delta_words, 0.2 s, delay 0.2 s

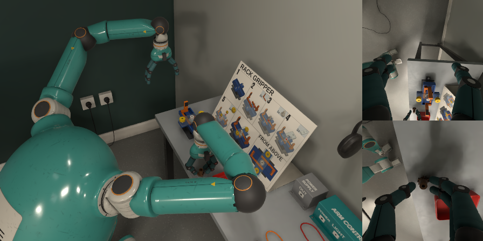R 70 917 727, -1 100 -1, 94 1 33, 27, tips 0 -23 145, 12 22 146, -12 22 146. L -86 795 1156, 0 100 0, 91 0 42, 123, tips 0 71 146, 12 -70 146, -12 -70 146. Base. Camera 946, 0 68 74, 100 0 0

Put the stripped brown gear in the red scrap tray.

R right 0 close 13t500507500i500492500m500494500 L right 0 close 1t500500500i500500500m500500500 B500500500
